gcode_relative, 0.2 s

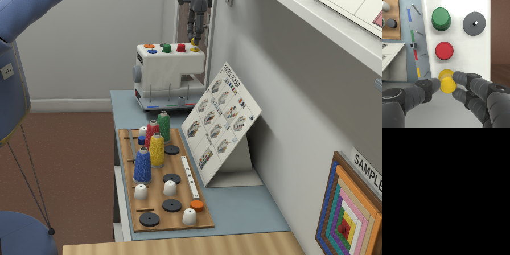R 790 272 292, -2 0 -100, -20 98 0, 19, tips 0 -21 176, 15 19 178, -15 21 177. Base. Camera 786 -1750 905, 1 90 -45, 100 3 8

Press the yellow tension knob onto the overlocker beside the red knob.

G91 G1 X1.1 Y0.2 Z-2.3 A0.0 B0.0 C0.0 S3.8
